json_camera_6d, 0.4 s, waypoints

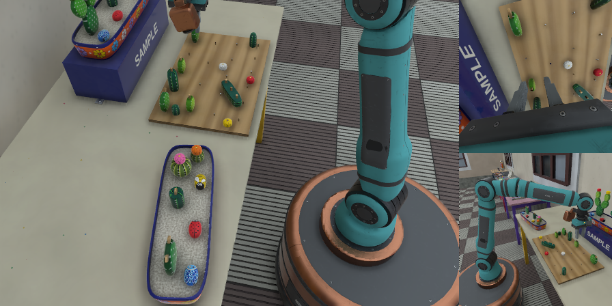R -121 -391 1183, 0 63 78, 98 14 -11, 34. Camera 1583, 0 -62 -78
{"arm": {"position": [-0.121, -0.391, 1.183], "rotation": [0.180, -0.763, 0.621, 0.984, 0.141, -0.111], "gripper": 0.034}}

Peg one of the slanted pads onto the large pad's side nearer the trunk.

{"arm": {"position": [-0.123, -0.467, 1.279], "rotation": [0.195, -0.765, 0.613, 0.981, 0.154, -0.120], "gripper": 0.034}}
